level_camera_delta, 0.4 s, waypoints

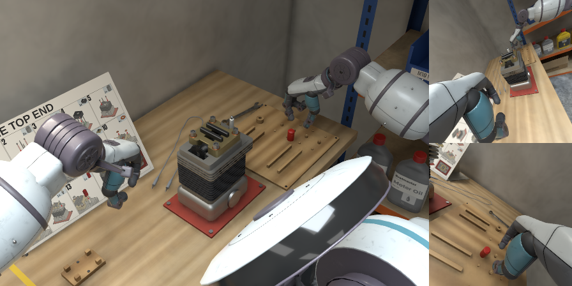R 242 898 1170, -1 100 1, -76 -1 65, 18, tips 22 31 153, 22 85 155, 9 54 93. L -194 739 717, -1 100 0, -27 0 -96, 12, tips 24 -35 134, 26 -81 136, 9 -54 93. Base. Camera 1786, -1 65 76, 100 1 0

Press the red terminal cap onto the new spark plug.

R490502492500498499499t500500500i501500500m500500500 L500500500t500501500m500500500 B500500500
